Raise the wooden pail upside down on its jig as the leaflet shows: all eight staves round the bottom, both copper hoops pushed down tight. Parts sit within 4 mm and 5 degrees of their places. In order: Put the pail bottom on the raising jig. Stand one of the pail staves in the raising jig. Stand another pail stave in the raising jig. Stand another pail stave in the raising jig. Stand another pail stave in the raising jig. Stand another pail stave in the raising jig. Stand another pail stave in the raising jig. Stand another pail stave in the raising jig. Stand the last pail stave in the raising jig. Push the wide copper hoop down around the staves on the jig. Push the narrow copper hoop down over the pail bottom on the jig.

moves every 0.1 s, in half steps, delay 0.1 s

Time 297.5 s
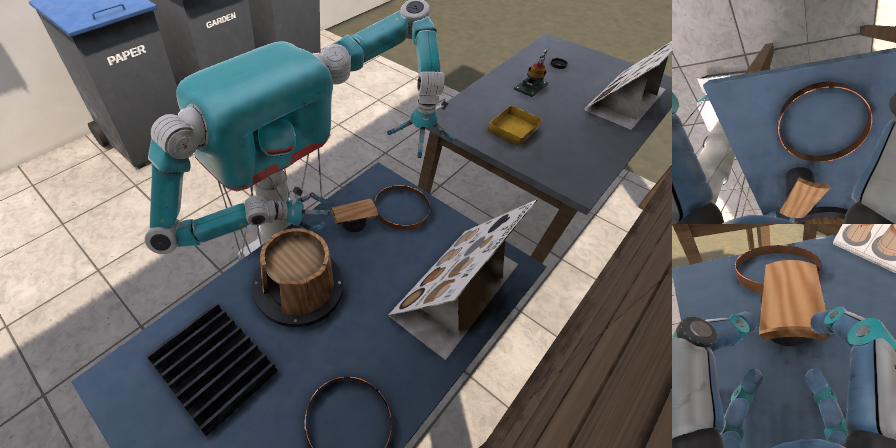C549 R491745468591531526498567426059t500464623i536500623m500536623r464500623e373741443 L572718528499600500599501484126t500605599i604500600m500396600r396500600e566647599

hold
R500498500
hold
R502498499
R512498495
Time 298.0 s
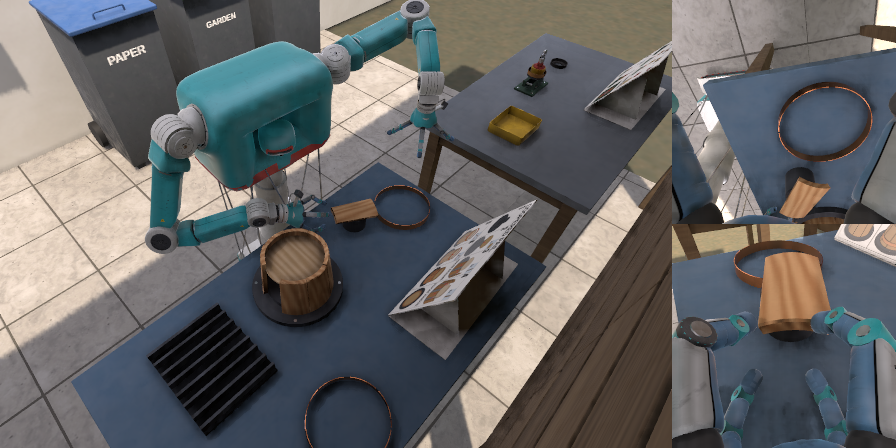C549 R492746469591531526498567426059t500464623i536500623m500536623r464500623e373741443 L572718528499600500599501484126t500605599i604500600m500396600r396500600e566647599

R522496493
R528498495
R531498500
R528498505
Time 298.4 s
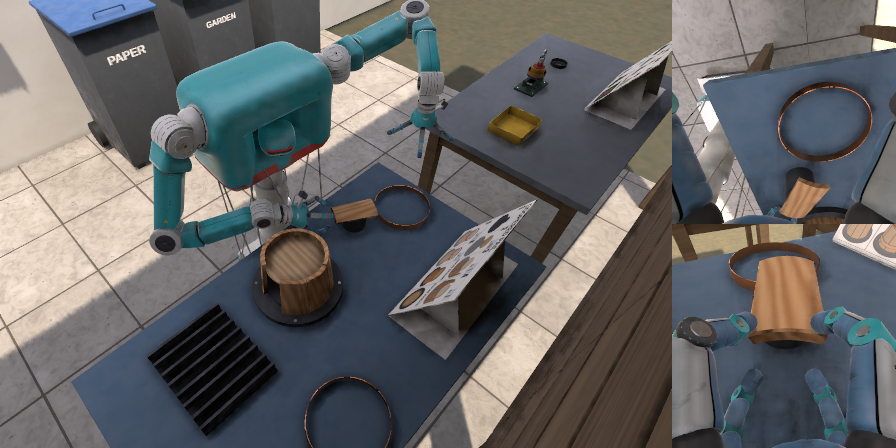C549 R497747467591531526498567426059t500464623i536500623m500536623r464500623e379742442 L572718528499600500599501484126t500605599i604500600m500396600r396500600e566647599

R527498509
R523496508
R517496506
hold
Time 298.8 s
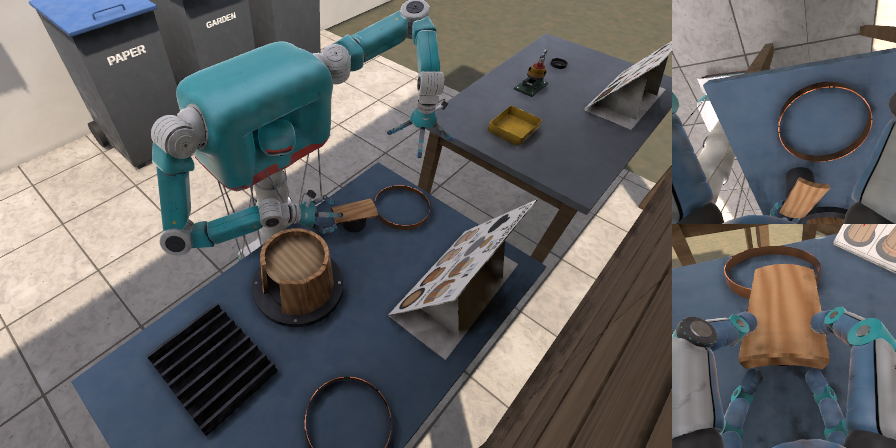C549 R502746469591531526498567426059t500464623i536500623m500536623r464500623e384744443 L572718528499600500599501484126t500605599i604500600m500396600r396500600e566647599

R502498501
hold
hold
hold
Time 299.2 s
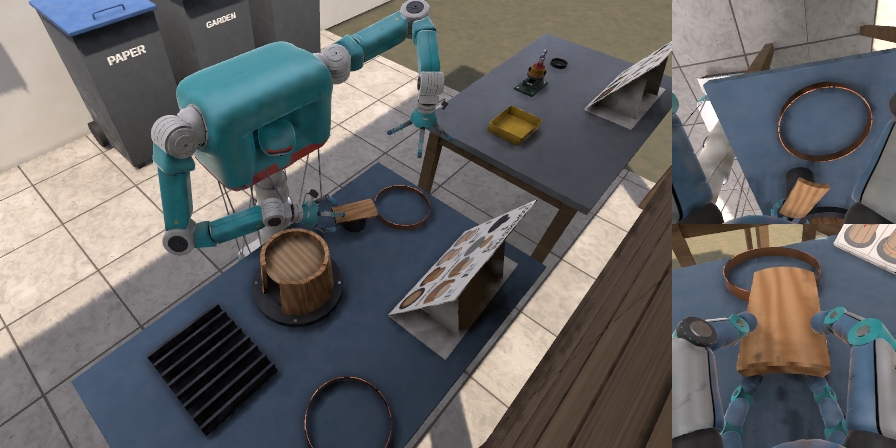C549 R503746469591531526498567426059t500464623i536500623m500536623r464500623e384744443 L572718528499600500599501484126t500605599i604500600m500396600r396500600e566647599

Rt500503500i497500500m500497500r503500500
Rt500505500i495500500m500495500r505500500
Rt500505500i495500500m500495500
Rt500505500i495500500m500495500r505500500
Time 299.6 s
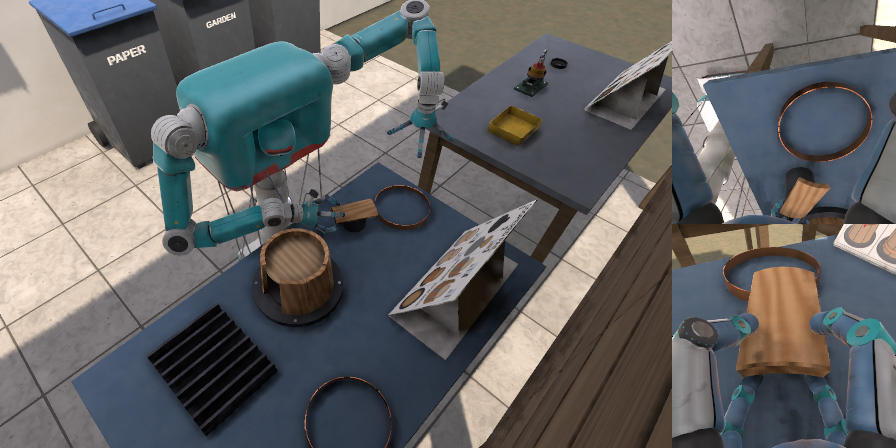C549 R503746469591531526498567426053t500467623i533500623m500533623r467500623e384744443 L572718528499600500599501484126t500605599i604500600m500396600r396500600e566647599

Rt500505500i495500500m500495500r505500500
Rt500505500i495500500m500495500r505500500
Rt500505500i495500500m500495500r505500500
R499498502t500505500i495500500m500495500r505500500
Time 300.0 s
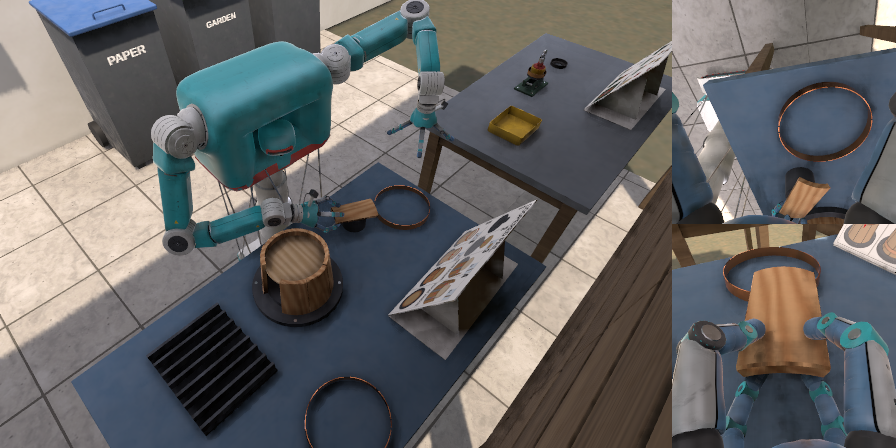C549 R503746469591531526498567426042t500473623i528500623m500528623r472500623e384744443 L572718528499600500599501484126t500605599i604500600m500396600r396500600e566647599

Rt500505500i495500500m500495500r505500500
Rt500505500i495500500m500495500r505500500
Rt500505500i495500500m500495500r505500500
Rt500505500i495500500m500494500r505500500
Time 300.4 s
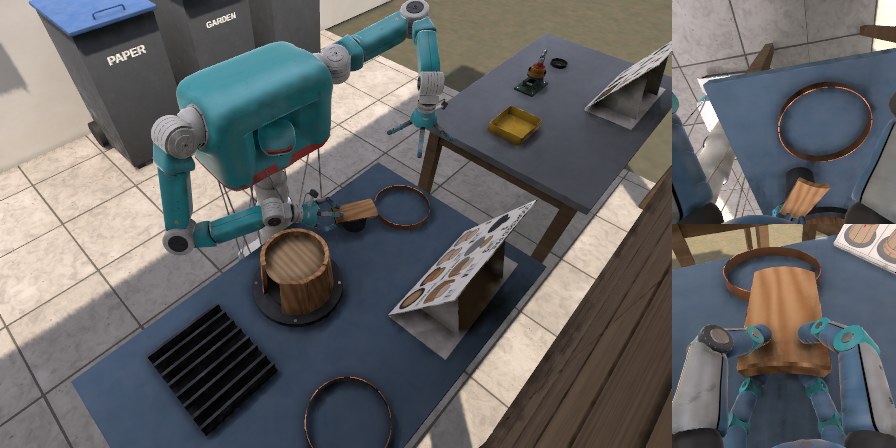C549 R503746469591531526498567426030t500479623i523500623m500523623r477500623e384744444 L572718528499600500599501484126t500605599i604500600m500396600r396500600e566647599

Rt500505500i494500500m500494500r505500500
Rt500506500i494500500m500494500r505500500
Rt500501500i494500500m500494500r505500500
Ri499500499m500493499r506500499
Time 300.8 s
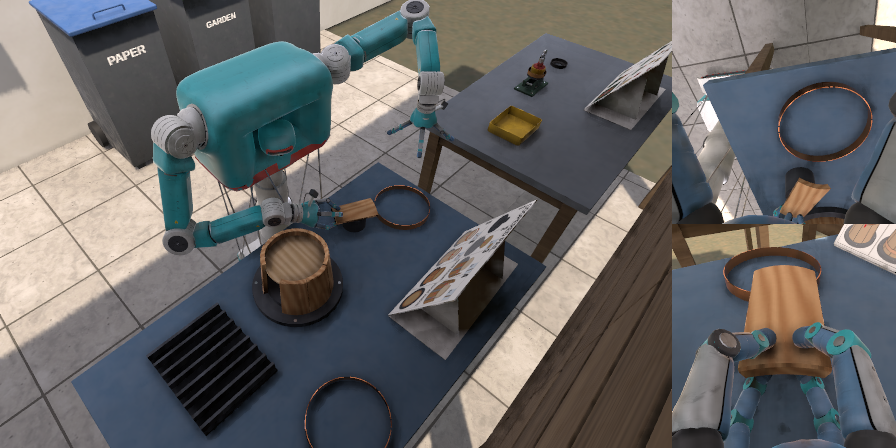C549 R503746469591531526498567426021t500483624i518500624m500518624r481500624e384744444 L572718528499600500599501484126t500605599i604500600m500396600r396500600e566647599

Rt500499499m500492499r507500499
Rm500492499r507500499
Rm500498499r507500499
Rr507500499
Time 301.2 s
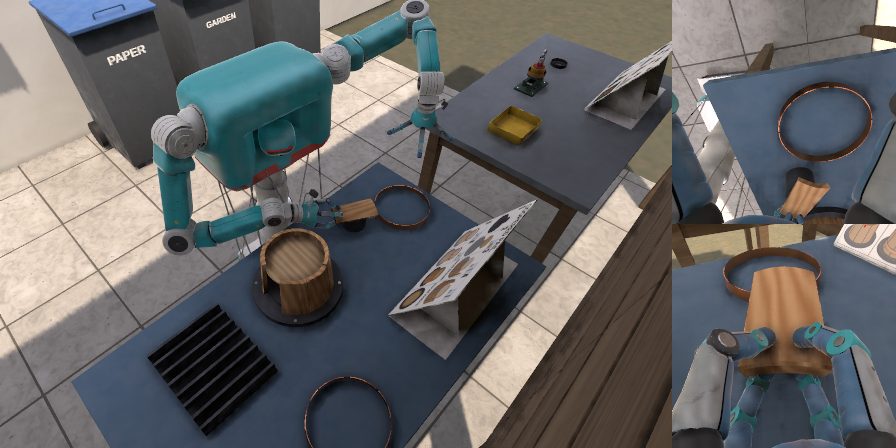C549 R503746469591531526498567426019t500481624i519500624m500514625r485500624e384744444 L572718528499600500599501484126t500605599i604500600m500396600r396500600e566647599

Ri499500500r508500499
Rt500503498i496500498m500493497r506500497
Rt500513494i482500491m500479489r519500488
Rt500521488i470500481m500469478r529500477
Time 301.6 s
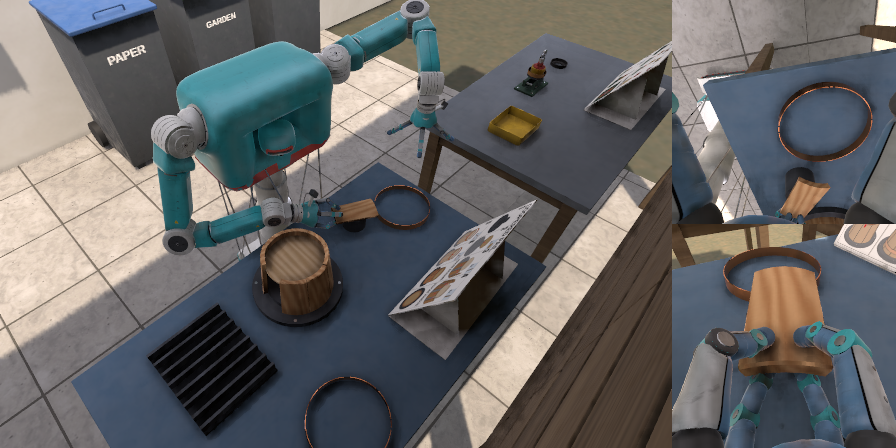C549 R503746469591531526498567426019t500481623i519500624m500513624r488500625e384744444 L572718528499600500599501484126t500605599i604500600m500396600r396500600e566647599

Rt500524485i465500475m500466473r534500472
R498486499500500500500m500467474r532500473e502498494
R498472499m500468475r532500475e506498493
R500454500499500502500i465500475r531500475e516500496
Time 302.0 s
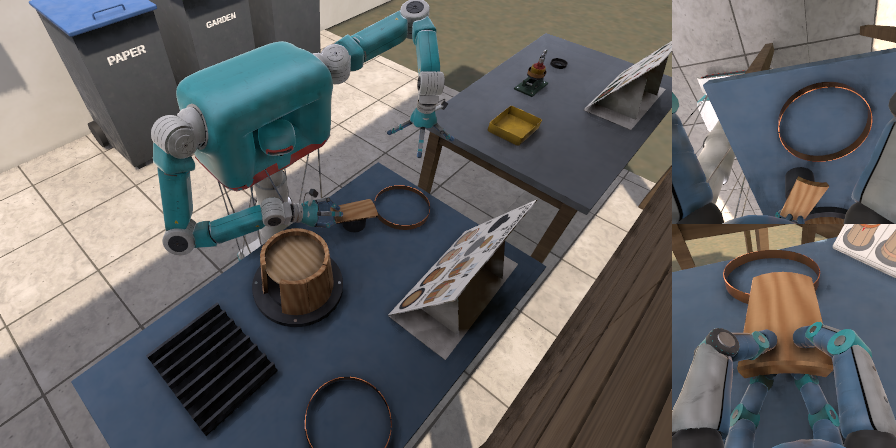C549 R503744469592531526499567426014t500483622i518500623m500510623r490500623e385743443 L572718528499600500599501484126t500605599i604500600m500396600r396500600e566647599

R504438501499500504500e528502495
R511428505495500517500t500523486m501470477r530500476e563502490
R523424508492500531500e610494483
R532428511486500544500e656476475
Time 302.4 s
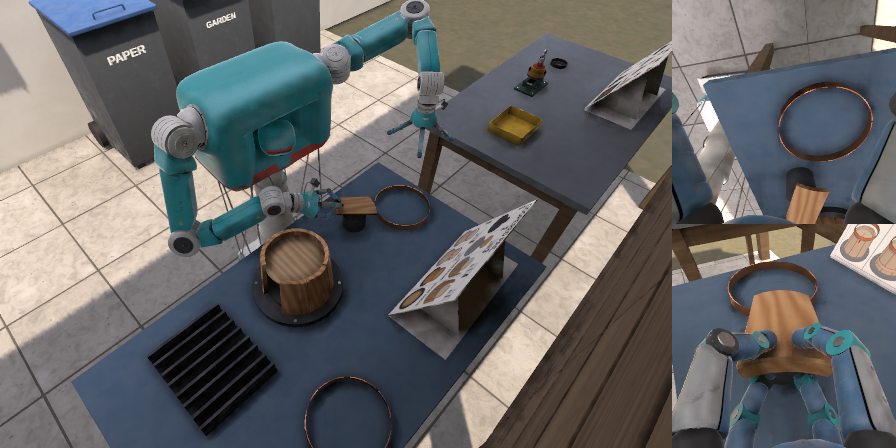C549 R504732470588539525493565424013t500483622i517500623m500510622r491500622e399743441 L572718528499600500599501484126t500605599i604500600m500396600r396500600e566647599

R536434513483500556500e685450472
R538440514482502561500i467499475m501471477r529499477e693424482
R537442516482502561500i467499475m501471477r529499477e680406500
R535444515483500558500i467499475m501471478r529499478e653400515
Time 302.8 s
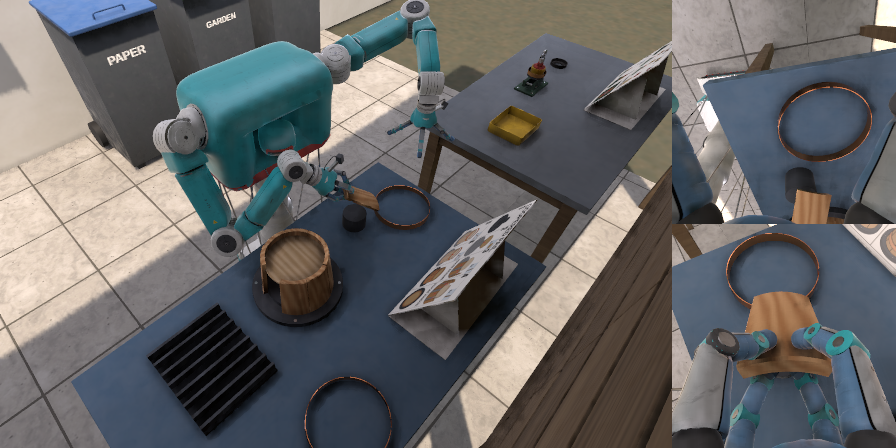C549 R512719472565574519469548418013t500483622i517500623m500509622r491500622e438728437 L572719528499600500599501484126t500605599i604500600m500396600r396500600e566647599

R533448517484498554500i467499475m502471478r529499478e624384499
R529456514485500548500i466499475m502471478r529499478e596368471
R525462507486502540500i466499475m502471478r529499478e570376469
R518472503491502527500i466499474m502471478r529499478e544410483
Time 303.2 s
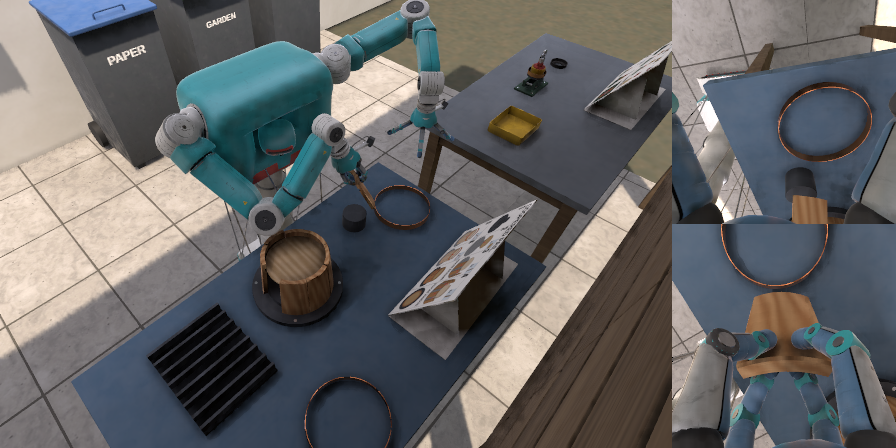C549 R518710475532594510455524414013t500483622i517500623m500509622r491500622e460702434 L572718528499600500599500484126t500605599i604500600m500396600r396500600e566647599

R507484504497500512500i467499474m502471478r529499478
Ri467499475m502471478r529499478
Ri467498474m502471478r529498478
Ri466498474m502471478r528498478
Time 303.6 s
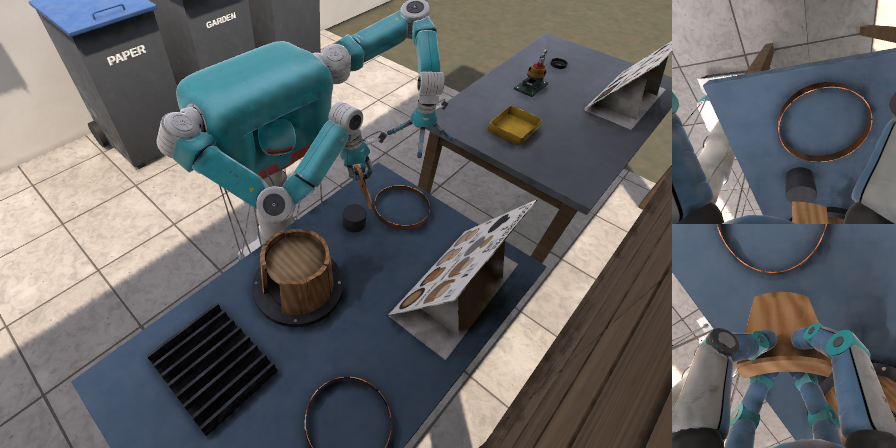C549 R520707476523597507453518413013t500483622i517500623m500509622r491500622e463697434 L572718528499600500599501484126t500605599i604500600m500396600r396500600e566647599

R500498500i466498474m503471478r528498478e499488487
Ri466498474m503471478r528498478e498464467
Ri466498474m503472479r528498479e498444454
R501498498t501524485i466498474m503472479r528498479e496436453
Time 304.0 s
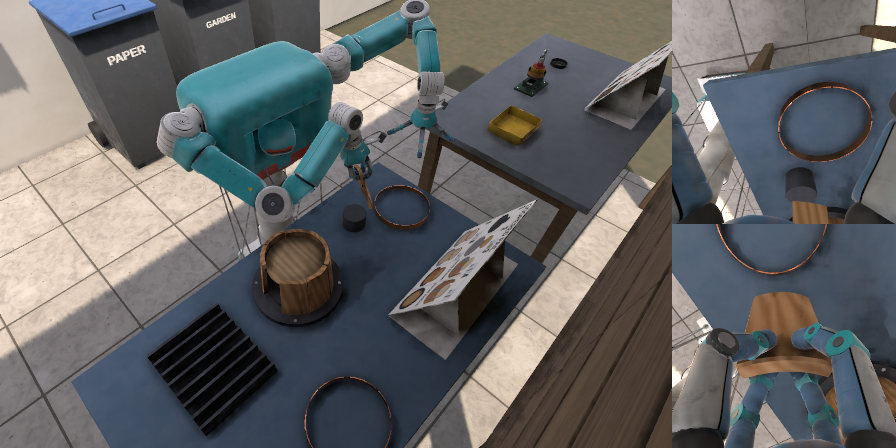C549 R520708476524597507454518413013t500483622i517500623m500509622r491500622e463690428 L572719528499600500599501484126t500605599i604500600m500396600r396500600e566647599

Rt501524485i466498474m503472479r528498479e496428460
Rt501524485i466498474m503472479r528498479e493426463
R498496499t501524485i466498473m503472479r528498479e496438476
Rt501524485i466498473m503472479r528498479e499466489
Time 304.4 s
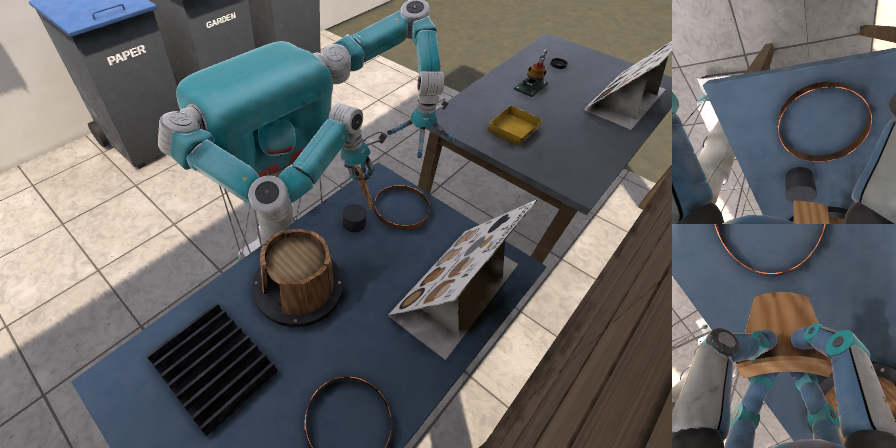C549 R520708476524597507454518413013t500483622i517500623m500510622r491500622e462675420 L572718528499600500599501484126t500605599i604500600m500396600r396500600e566647599

Rt501524485i466498474m503472480r528498480
Rt501524485i466498474m503472480r528497480
Rt501524485i466498473m503472480r527497480
Rt501524485i465498472m503472480r528497480
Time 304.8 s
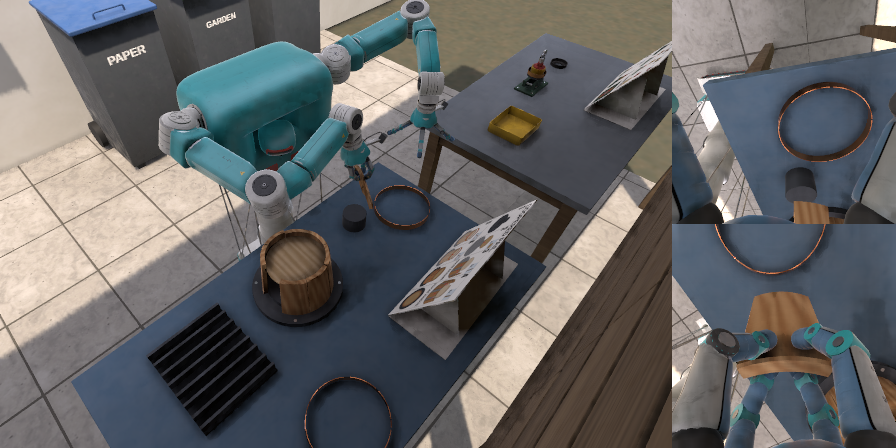C549 R520707476524597507454518413013t500483622i517500623m500510622r491500622e461674420 L572718528499600500599501484126t500605599i604500600m500396600r396500600e566647599

R498498499496488499500t501524485i465498472m503472480r528497480
R500500500492472500500t501524485i465498472m503472480r527497480
R500502500489452503500t501524485i465498472m504472480r527497480
R499504502486436505500t501524485i465497472m504472480r527497480
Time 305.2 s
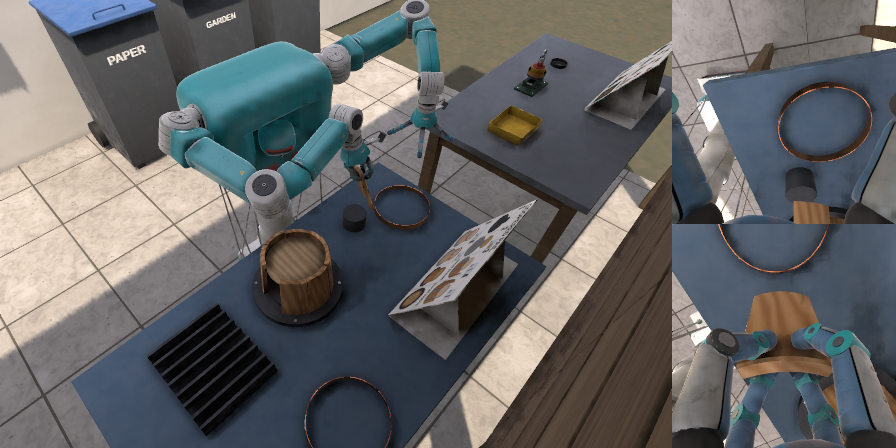C549 R520708476522597507466514407013t500483622i517500623m500510622r491500622e462673420 L572718528499600500599501484126t500605599i604500600m500396600r396500600e566647599

R499504502485428502500t501524485i465497472m504473480r527497480
R498504501487426503500t501524485i465497472m504473481r527497481
R498504499487426503500t501524485i465497472m504473481r527497481
R500504500487426503500t501524485i465497472m504473481r527497481
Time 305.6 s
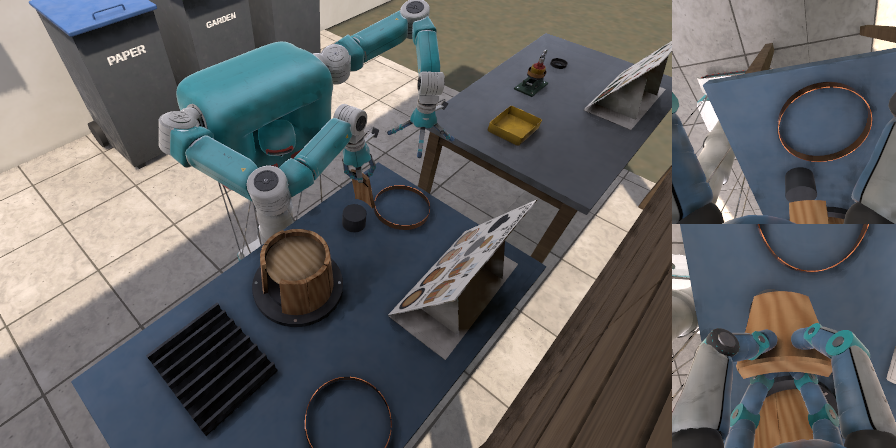C549 R520709476517598507519504402013t500483622i517500623m500510622r491500622e463671421 L572718528499600500599501484126t500605599i604500600m500396600r396500600e566647599

R500504500488426505500t501524485i465497472m504473481r527497481
R498504499490426506500t501524484i465497471m504473481r527497481
R499504502491426504500t501524484i465497471m504473481r527497481
R499504502493426504500t501524484i465497471m504473481r526497481
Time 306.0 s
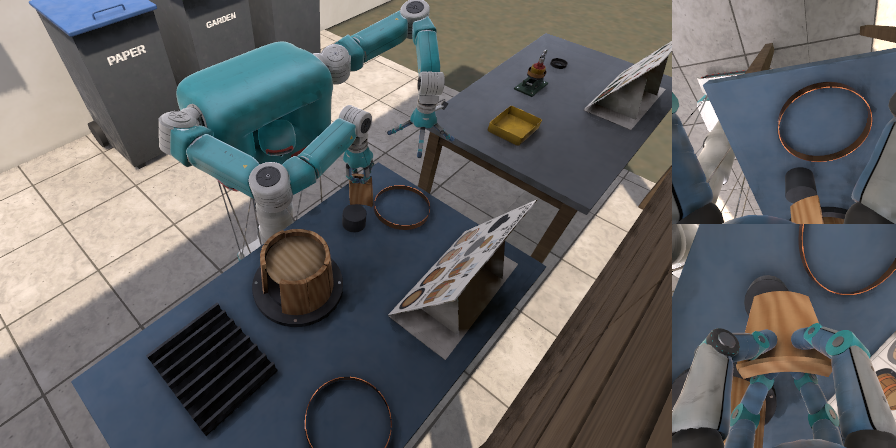C549 R520711475511599506568497426013t500483622i517500623m500510622r491500622e464670423 L572718528499600500599501484126t500605599i604500600m500396600r396500600e566647599

R500504500495426505500t501524484i465497471m504473481r526497481
R500504500495424505500t501524484i465497471m504473481r526497481
R498504499495424505500t501524484i465497471m504473481r526497481
R498504501497426505500t501524485i465497472m504474482r526496482
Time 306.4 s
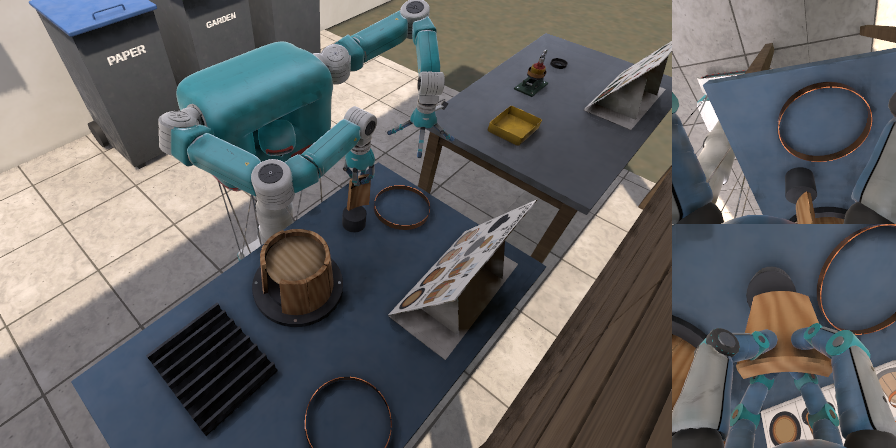C549 R520713475504600505597497474013t500483622i517500623m500510622r490500622e465670425 L572718528499600500599501484126t500605599i604500600m500396600r396500600e566647599

R500502500499436504500t501524484i465497471m504474482r526496482
R500502500499452504500t501524484i465497471m504474482r526496482
R498500501499472502500t501524484i465497470m505474482r526496482
R498498501500488500500t501524484i465497470m505474482r526496482
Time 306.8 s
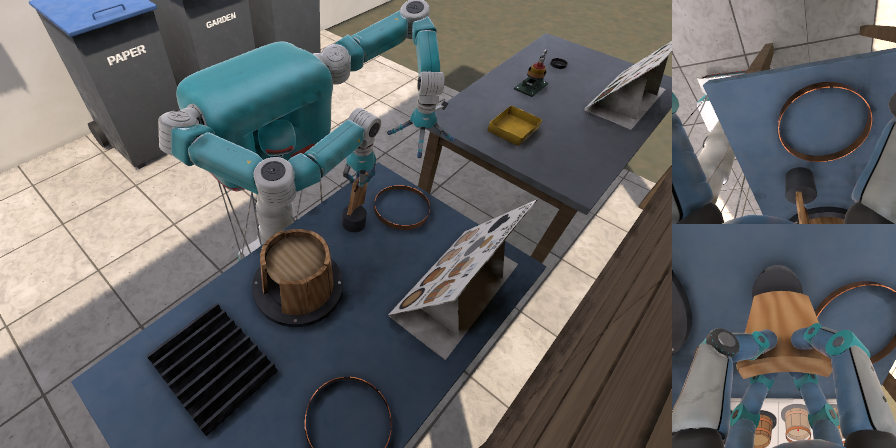C549 R520714475500600505599500516013t500483622i517500623m500510622r490500622e466670426 L572718528499600500599501484126t500605599i604500600m500396600r396500600e566647599

Rt501524484i465497471m505474482r525496482
Rt501524484i465497471m505474482r525496482
Rt501524484i465497471m505474483r525496483
R497500503495500495500t501524484i465497471m505474483r525496483
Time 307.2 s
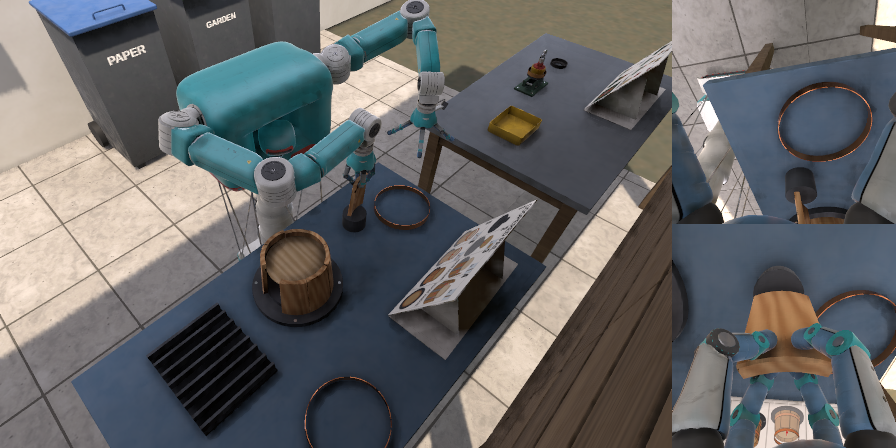C549 R520714475500600505598499519013t500483622i517500623m500510622r490500622e466670426 L572718528499600500599501484126t500605599i604500600m500396600r396500600e566647599

R492506506492500490500t501524484i465497471m505474483r525496483
R492506506494500490500t501524484i464497470m505474483r525496483
R495502503497500495500t501524484i464497469m505474482r525496483
Rt501524484i464497469m505474482r525496483e499494498
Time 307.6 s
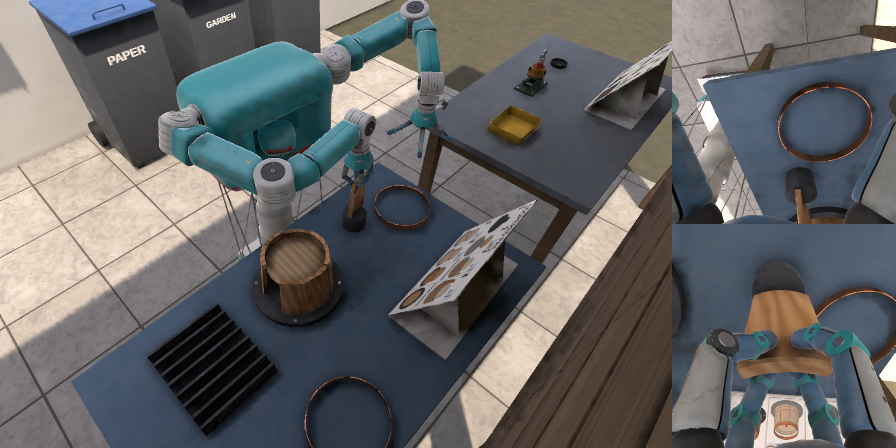C549 R519715476505600501598495519013t500483622i517500623m500510623r490500622e465670425 L572718528499600500599501484126t500605599i604500600m500396600r396500600e566647599

Rt501524484i465497470m505474483r525496484
Rt501524484i465497470m505474483r525496483
Rt501525484i464497470m505474483r525496484
R499498502t501525483i464497469m505474483r525496483
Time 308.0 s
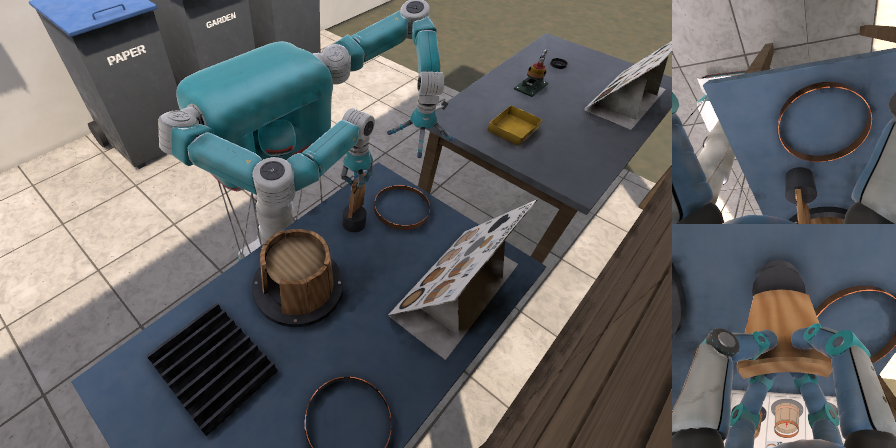C549 R519715476505600501598495519013t500483622i517500623m500510623r490500623e465669425 L572718528499600500599501484126t500605599i604500600m500396600r396500600e566647599

R499500502t501524484i464497469m505475483r525496483
R498502499t501524484i464497469m505474483r525496483
R498504499t501524484i464497469m505474483r525496483
R500504500t501524484i464497469m505475483r525496484
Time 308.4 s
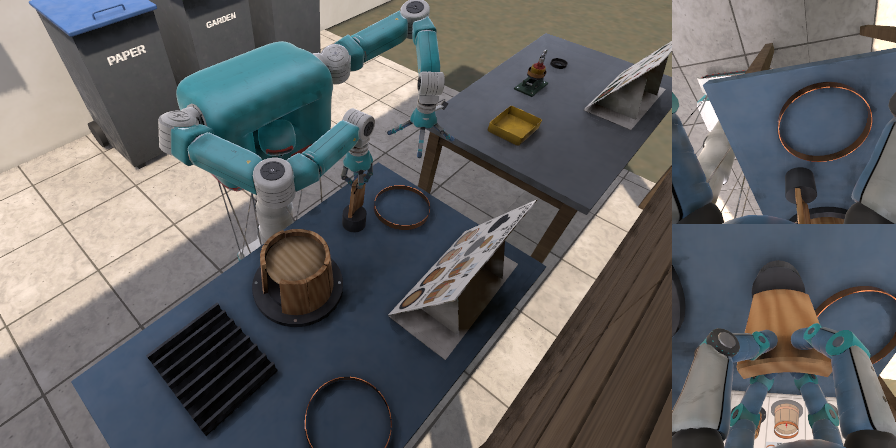C549 R519716476505600501598495519013t500483622i517500623m500510623r490500623e465670425 L572718528499600500599501484126t500605599i604500600m500396600r396500600e566647599

R499502502t501524484i464497469m505475483r525496484
R498502501t501524484i464497469m506475483r525495484
R498504501t501524483i464497468m506475483r525495483
R499496502t501525483i465496469m506475483r525495483
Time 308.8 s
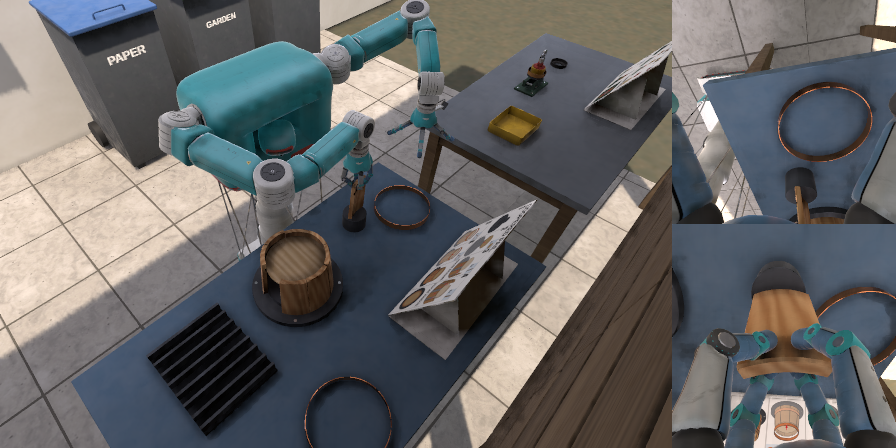C549 R519717476505600501598494519013t500483622i517500623m500510623r490500623e465670425 L572718528499600500599501484126t500605599i604500600m500396600r396500600e566647599

R499496502t501524484i465496470m506475483r525495484
Rt501524484i465496469m506475483r525495483
R498498499t501524484i465496469m506475483r524495483
Rt501524485i465496470m506475484r524495484
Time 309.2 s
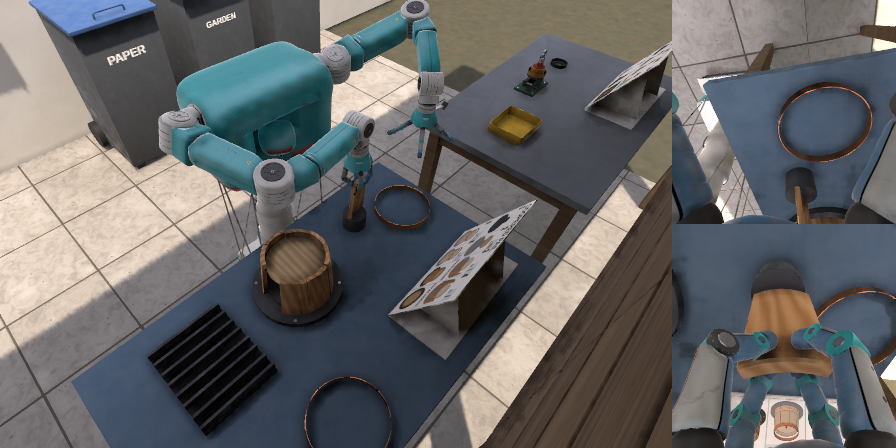C549 R519717476505600501598495519013t500484622i517500623m500510623r490500623e465670425 L572719528499600500599501484126t500605599i604500600m500396600r396500600e566647599

Rt501524484i465496469m506475483r524495484
Rt501521487i468498475m504478486r521498487
Rt500509496i485498492m502490496r509498496
Rt500499500i501500500m500501500r499500500
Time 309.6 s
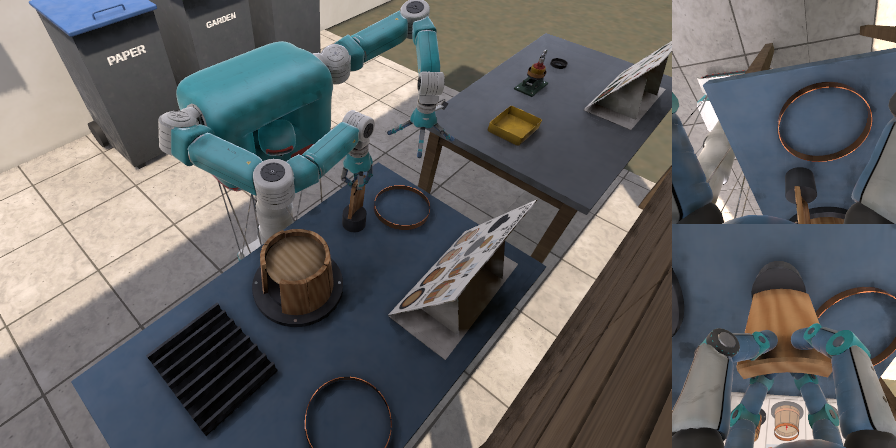C549 R519717476505600501598495519015t500483623i517500623m500511623r489500623e465670425 L572718528499600500599501484126t500605599i604500600m500396600r396500600e566647599

Rt500498500i502500500m500502500r498500500
Rt500497499i503500499m500503499r498500499
Rt500497499i503500499m500503499r497500499
Rt500493500i507500500m500513500r487500500
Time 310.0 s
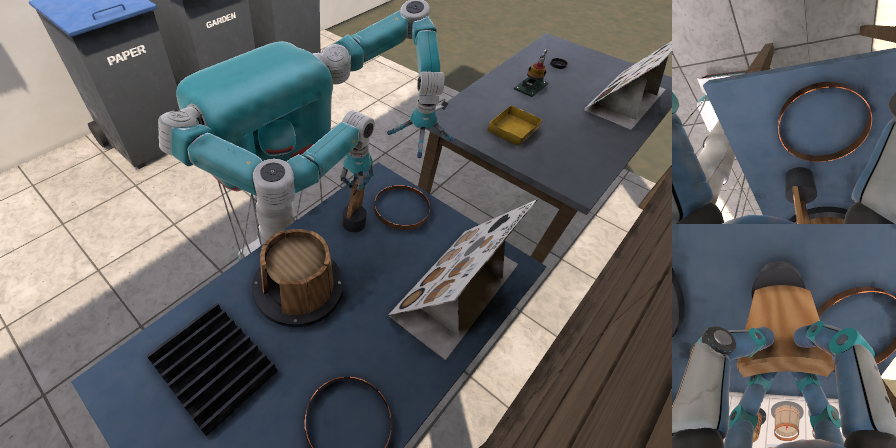C549 R519717476505600501598495519021t500479622i521500622m500514623r487500623e465670425 L572718528499600500599501484126t500605599i604500600m500396600r396500600e566647599

Rt500492501i507500501m500514500r485500500
Rt500496501i504500501m500510501r490500501
Rt500501500i500500501m500504500
Ri499500500
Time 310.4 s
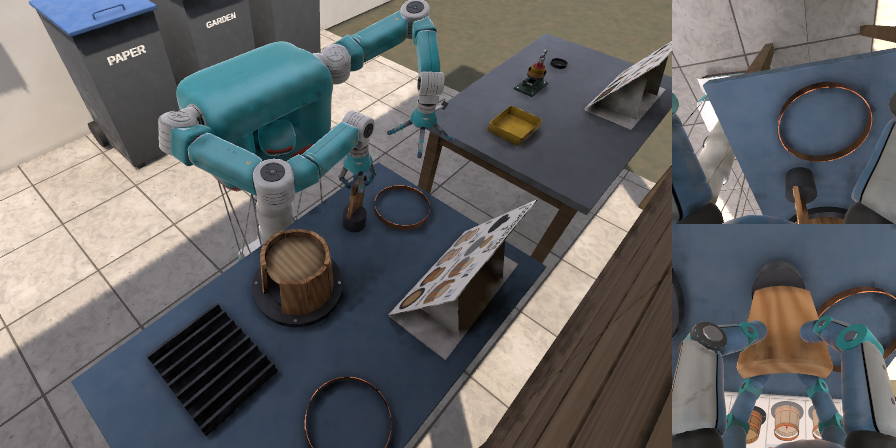C549 R519717476505600501598495519038t500474623i526500623m500525623r475500623e465670425 L572718528499600500599501484126t500605599i604500600m500396600r396500600e566647599

R502496501500500506500t500502500
R506492500503500513500
R509490498504500516500
R507490498504500516500
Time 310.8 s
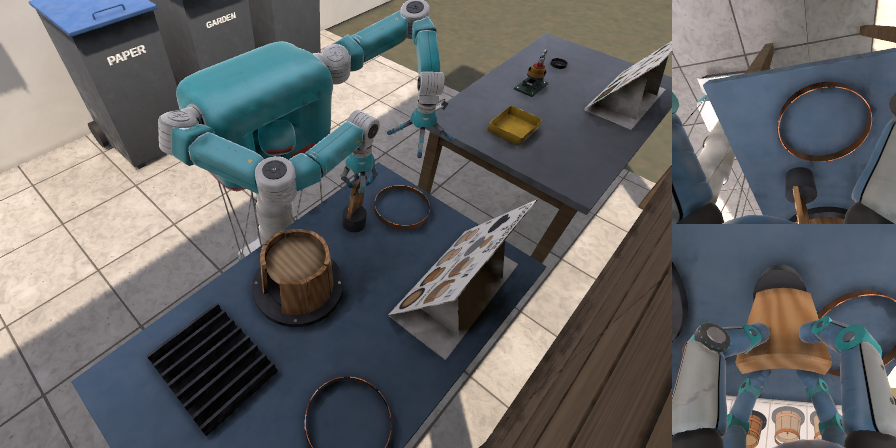C549 R520716476498600503598502519036t500475623i525500623m500525623r475500623e467670427 L572719528499600500599501484126t500605599i604500600m500396600r396500600e566647599

R504492499503500511500
hold
hold
hold
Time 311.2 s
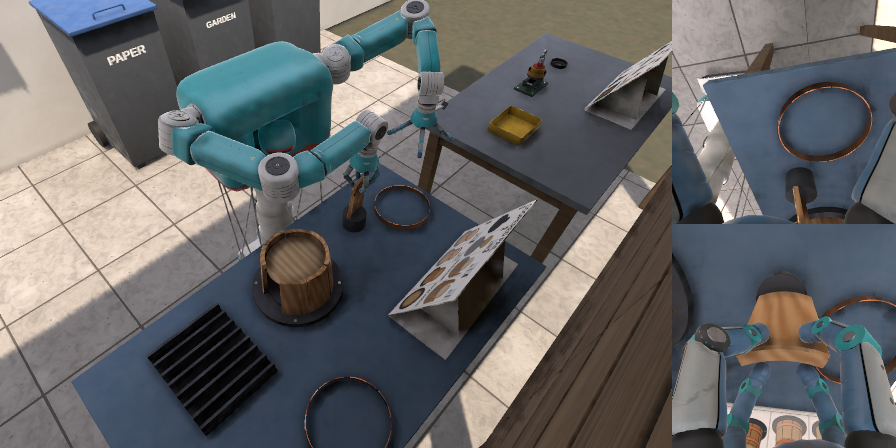C549 R520715475492600504598507519036t500475623i525500623m500525623r475500623e468669429 L572718528499600500599501484126t500605599i604500600m500396600r396500600e566647599

R498500501502502499500t500505500i495500500m500495500r506500500
R496502501
R496500501t500505500i495500500
Rt500501499i498500499m500498499r502500499
Rt500507497i490500496m500490496r511500496
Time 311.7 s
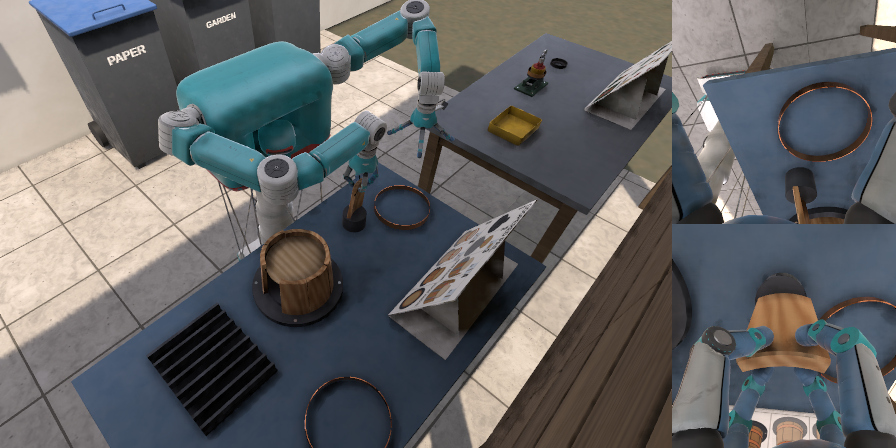C549 R520716475493600506598506518027t500480623i520500623m500521623r480500623e467670428 L572718528499600500599501484126t500605599i604500600m500396600r396500600e566647599

Rt500501500i498500500m500498500r502500500
Rt500505498i493500497m500493497r508500497
Rt500512494i483500491m500484492r517500491
Rt500520488i472500481m500473482r528500481
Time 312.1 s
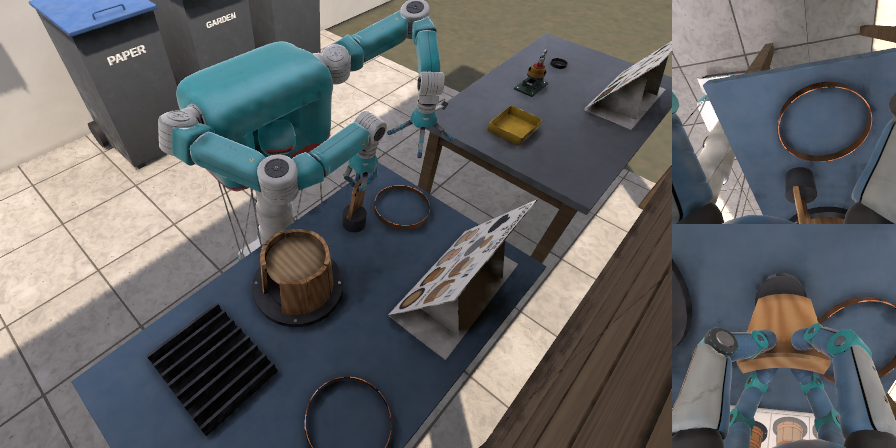C549 R520716475493600506598506518019t500483622i517500622m500516621r485500622e467670428 L572718528499600500599501484126t500605599i604500600m500396600r396500600e566647599

Rt500520487i472500480m500474482r527500480
Rt500519488r526500481
R498496501
R499492502
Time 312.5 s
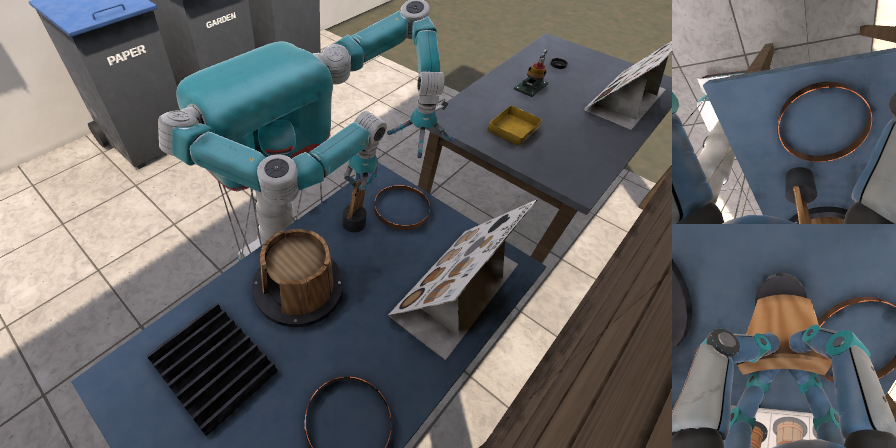C549 R520716475493600506598506518014t500486621i515500621m500514620r487500621e467670428 L572718528499600500599501484126t500605599i604500600m500396600r396500600e566647599

R499480502
R498464499
R494442492498496501500
R486426482498488501500e493442488
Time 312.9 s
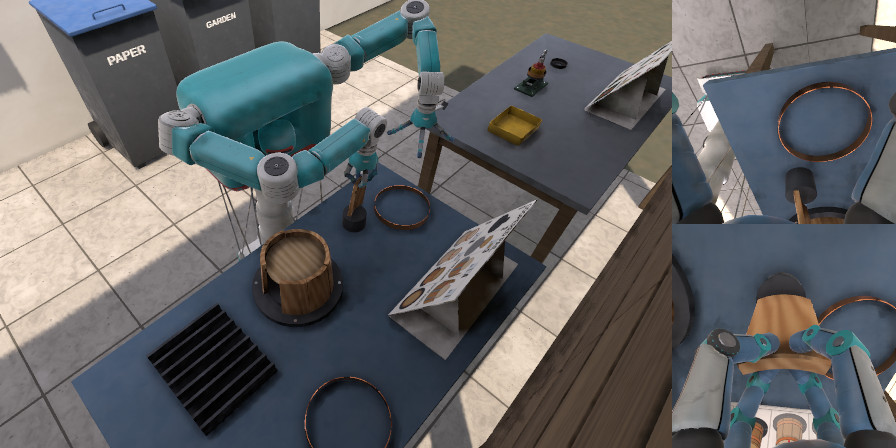C549 R520711475493600505598506519014t500486621i515500621m500514620r487500621e467666428 L572719528499600500599501484126t500605599i604500600m500396600r396500600e566647599

R472416466500478500500e478428467 Le501498498
R458418448500468500500e463426453
R447426432500460500500e447428443
R443434427500458500500e437436440
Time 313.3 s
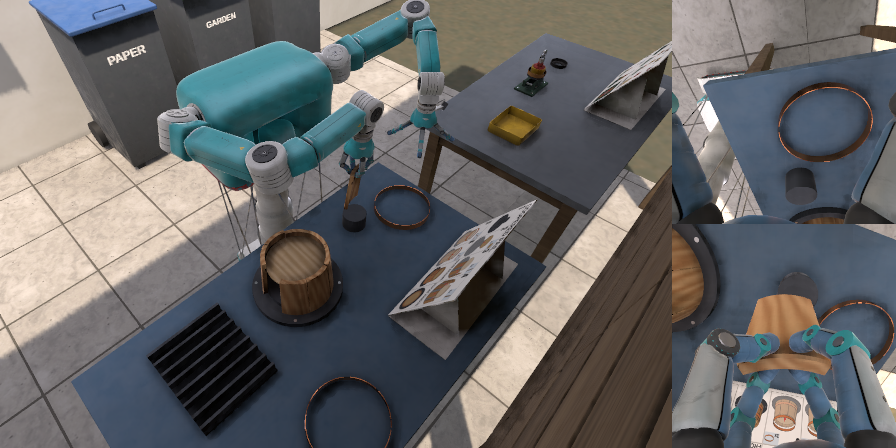C549 R513694466492600503593506537014t500486621i515500621m500514620r487500621e460650419 L572719528499600500599501484126t500605599i604500600m500396600r396500600e566647599

R436450421500458500500e429452438
R431468416500460500500e422470436
R430482411500462500500e419488438
R428494411499462502500e412492442
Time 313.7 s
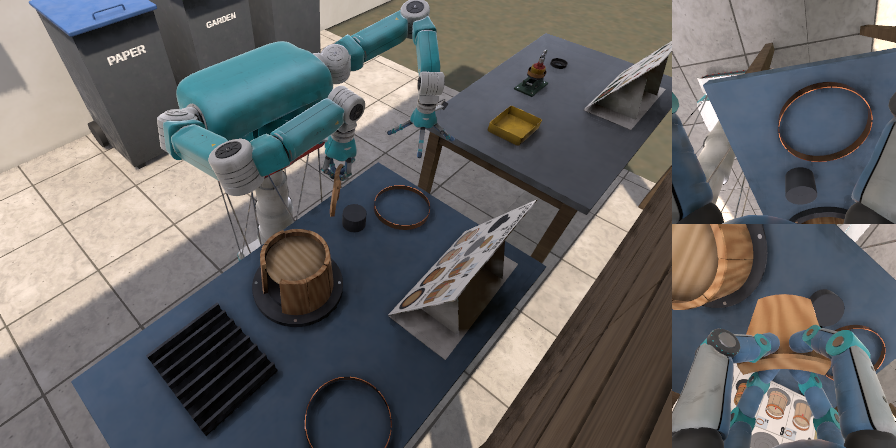C549 R499685448493600500577505564014t500486621i515500621m500514620r487500621e443643405 L572719528499600500599501484126t500605599i604500600m500396600r396500600e566647599

R428498411499462502500e406490449
R428496413502462501500e406498455
R428496413502462501500i472499480m501476483r526499481
R428496411500462500500
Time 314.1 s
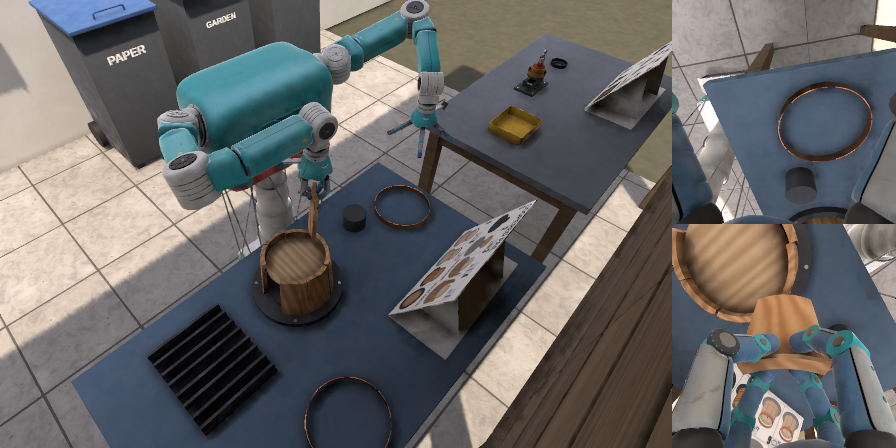C549 R483685429494600499556505583014t500486621i515500621m500514620r487500621e422643395 L572718528499600500599501484126t500605599i604500600m500396600r396500600e566647599

R428498411499462502500
R428496413499462502500
R428498413499462502500
R430500413499464502500i472499480m501476484r526499481
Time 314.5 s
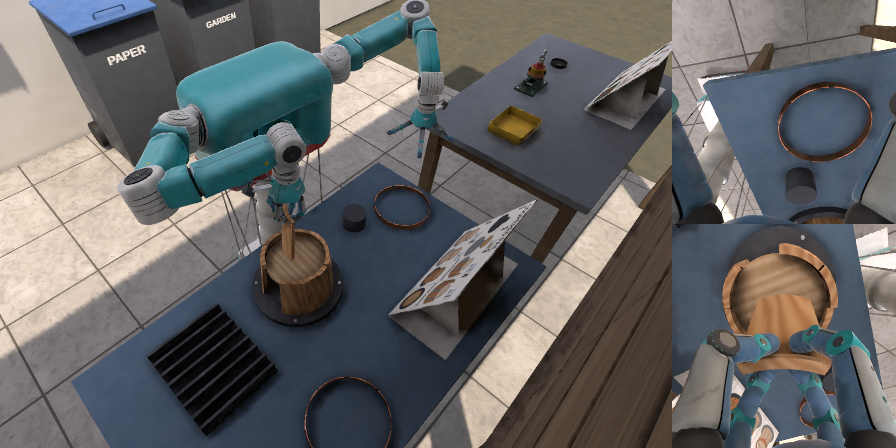C549 R468685410494600497530505595014t500486621i515500621m500514620r487500621e401647390 L572718528499600500599501484126t500605599i604500600m500396600r396500600e566647599

R433512416499464502500i472499480m501476484r526499481e415510501
R441530427500464500500i472499480m501476484r526499481e427514504
R462562455500474500500i472499480m501476483r526499481e454528500
R488588484498484501500i472499480m501476483r526499481e478534496
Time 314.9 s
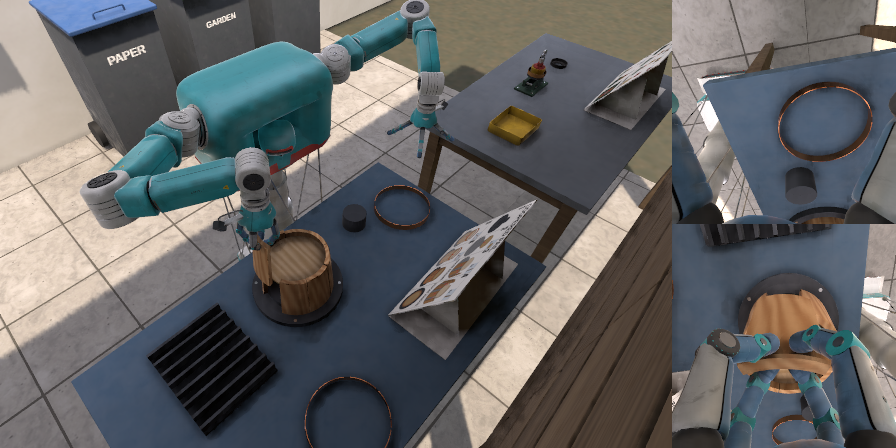C549 R455690393495600495505505600014t500486621i515500621m500514620r487500621e386651390 L572718528499600500599501484126t500605599i604500600m500396600r396500600e566647599

R503600503498490501500i472499480m501476483r526499481
R510596511500494500500i472499480m502476483r526499481
R509586515503498497500i472499480m502476484r526499481
R511570515503500495500i472499480m502476484r526499481
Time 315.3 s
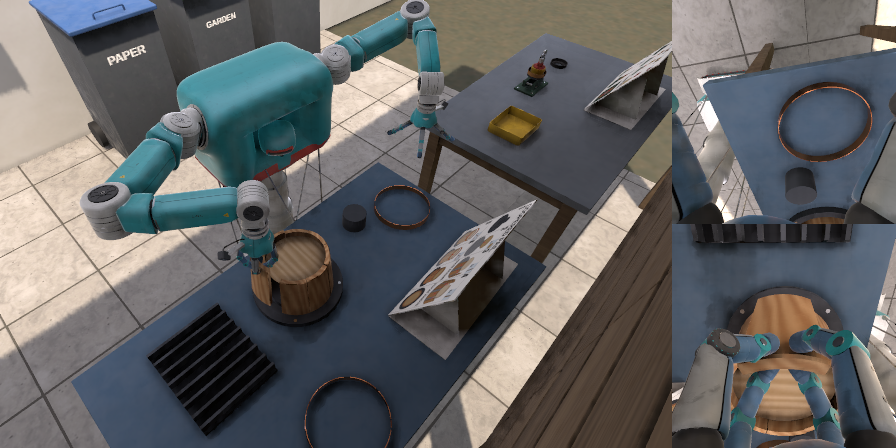C549 R456712393495600495498505600014t500486621i515500621m500514620r487500621e387659389 L572718528499600500599501484126t500605599i604500600m500396600r396500600e566647599

R509552513503500495500i472499480m502476484r526499481e505538497 Le500498500
R506534510503500497500i472499480m502476484r526499481
R502516507i472499480m502476484r526499481
Ri472499480m502476484r526499481
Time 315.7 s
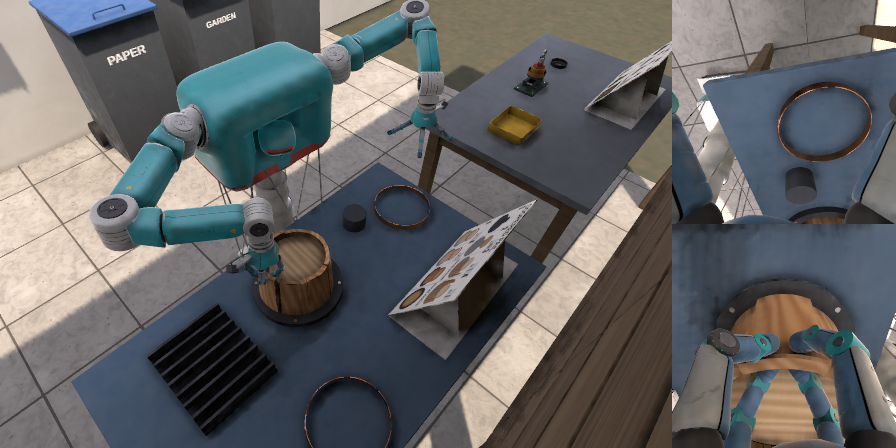C549 R457722395498600497499503600014t500486621i515500621m500514620r487500621e387665388 L572718528499600500599501484126t500605599i604500600m500396600r396500600e566647599

Ri472499479m502476483r526499481
Ri472499479m502476483r526499481
R500498500i472499479m502476483r526499481
R499506502502498499500i472499480m502476484r526499481
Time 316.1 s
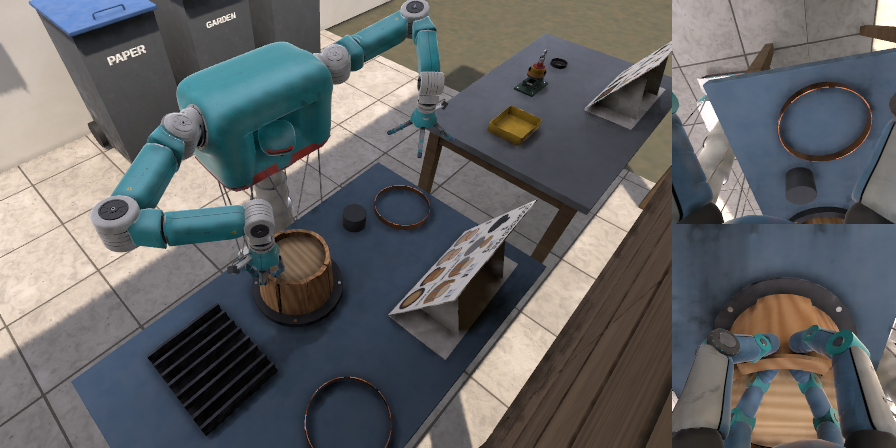C549 R458722395498600497499503600014t500486621i515500621m500514620r487500621e387665388 L572718528499600500599501484126t500605599i604500600m500396600r396500600e566647599

R501512504505498497500i472499480m502476484r526499481
R503512505i472499479m502476483r526499481
R505508505i472499479m502476483r526499481
R504504507i472499479m502476483r526499481
